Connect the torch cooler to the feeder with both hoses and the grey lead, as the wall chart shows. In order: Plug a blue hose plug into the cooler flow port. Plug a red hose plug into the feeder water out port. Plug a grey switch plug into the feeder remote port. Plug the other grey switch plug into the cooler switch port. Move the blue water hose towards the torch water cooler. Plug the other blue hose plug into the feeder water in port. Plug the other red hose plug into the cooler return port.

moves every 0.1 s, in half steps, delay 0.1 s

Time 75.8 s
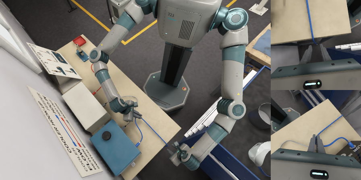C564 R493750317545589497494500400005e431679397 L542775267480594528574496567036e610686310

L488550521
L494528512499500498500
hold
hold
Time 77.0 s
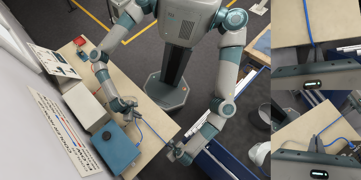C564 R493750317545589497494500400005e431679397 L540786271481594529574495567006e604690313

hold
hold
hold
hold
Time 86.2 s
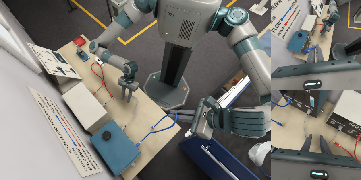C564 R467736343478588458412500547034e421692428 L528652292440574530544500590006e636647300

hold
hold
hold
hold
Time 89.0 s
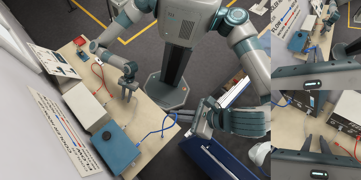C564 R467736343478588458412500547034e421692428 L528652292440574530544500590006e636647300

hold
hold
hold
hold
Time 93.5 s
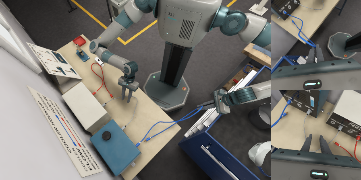C564 R467736343478588458412500547034e421692428 L586727323446584505509500600006e701648344

R526510463504516498500e536514441
R544520434505526496500e551502398
R557526415506534495500e557480368
R563528405505538493500e562460357
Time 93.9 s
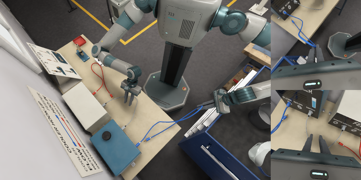C564 R472738335476589463417501556028e426693420 L586727323446584505509500600006e701648344

R567528403507540492500e568446356
R565526404507540492500e576444363
R565526404505540493500e590462379
R564526407505540493500
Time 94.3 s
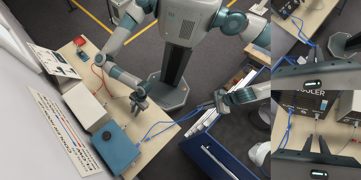C564 R483744318472592473433501574028e437685395 L586727323446584505509500600006e701648344

R565526409505538493500
R557524419504534494500
R547520435502526495500
R530512457500516496500
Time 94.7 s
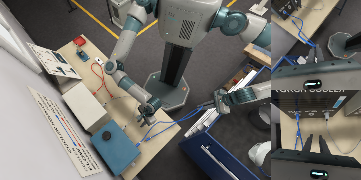C564 R493749302470594484451500587028e455684378 L586727323446584505509500600006e701648344

R516504479499508498500
hold
hold
hold
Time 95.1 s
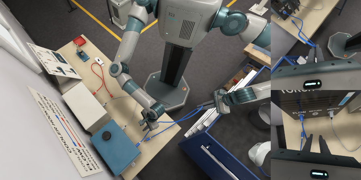C564 R496750298470594485456500590028e463684374 L586727323446584505509500600006e701648344

hold
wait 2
R497498504
R496498502
R496498502
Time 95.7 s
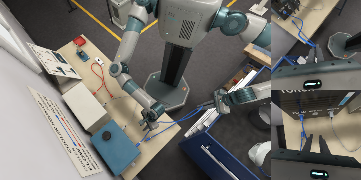C564 R496750298470594485456500590028e462684374 L586727323446584505509500600006e701648344

hold
hold
R500530504
R502558504
R508568494
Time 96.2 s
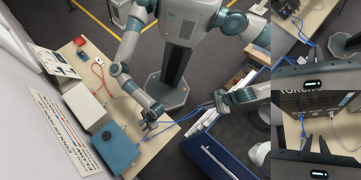C564 R496751298470594485456500590028e462684374 L586727323446584505509500600006e701648344

R515550475
R525526455
R533510440
R537500433
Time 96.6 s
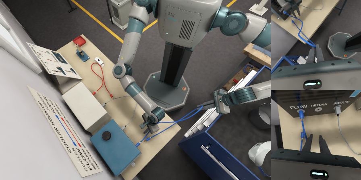C564 R498761294470594486456500590028e469687373 L586727323446584505509500600006e701648344

R535498434
R525500450
R517504470
R509512487
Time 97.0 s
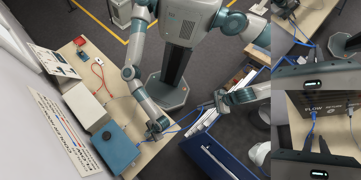C564 R503762283470594486456499590028e483683366 L586727323446584505509500600006e701648344

R506518495
R503522501
R504520503
hold
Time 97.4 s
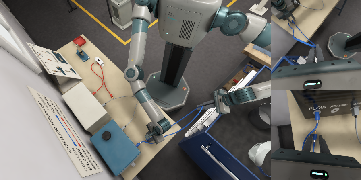C564 R504765281470594486456500590028e487683365 L586727323446584505509500600006e701648344

R503506501
hold
hold
hold
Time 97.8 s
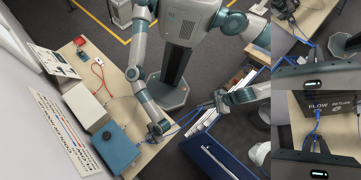C564 R504766281470594485456500590028e488684365 L586727323446584505509500600006e701648344

R500498504500500500472
hold
hold
hold
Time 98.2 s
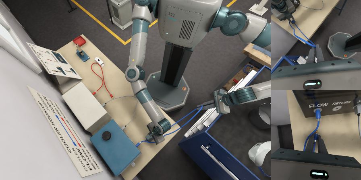C564 R505767281470594485456500590016e488684365 L586727323446584505509500600006e701648344

hold
hold
R491478522
R480458545 L499498503500500500539
R462438569500498500500
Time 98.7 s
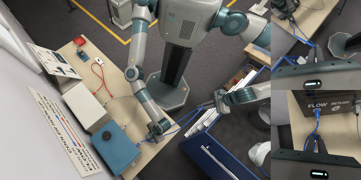C564 R504765282470594485456500590016e486684366 L586727323446584505509500600007e701648344

R448428585500496500500
R440422596500494500500
R438422601502494499500 L502494504
R435424600503494501500e383470547 L512482501
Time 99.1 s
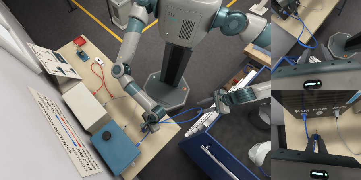C564 R496753296470594483453501588016e466685373 L586727323446584505509500600045e701648344

R433428601503494501500e387456546 L522466500
R429432601503494501500e390454553 L531450500
R425436603504494500500 L536440501
R421438603504494498500e398452565 L538434501
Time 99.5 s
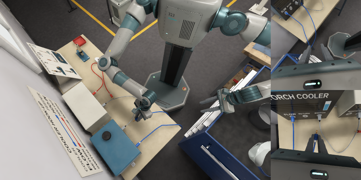C564 R485741313471594482450501586016e445679382 L590722322446584505509500600045e703642346

R420442601502494499500e398440569 L538436501
R416448603502494499500e402442578 L536442501
R414454603503494501500e409454588 L529452500
R410462603503494501500e414464602 L518468500
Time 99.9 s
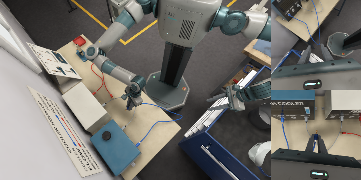C564 R472732330472594481446501584016e428671395 L597711322446584505509500600045e707630352

R406470601503494501500e418468611
R404480600502494499500e423470621
R403490598502494499500e431472629
R399500595500494500500e439472636
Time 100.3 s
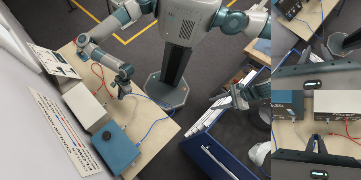C564 R456727347472594480443500582016e414665414 L598708322446584505509500600045e708626354

R398510592500494500500
R396522588500494500500
R396530583500494500500
R396538579500492500500
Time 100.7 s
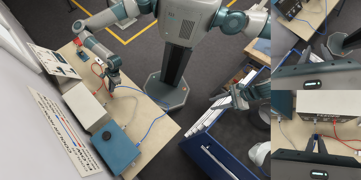C564 R439730362473594479440500580016e404660439 L598708322446584505509500600045e708626354

R394544575
R394550571500494500500
R393554565500494500500
R393558558500492500500
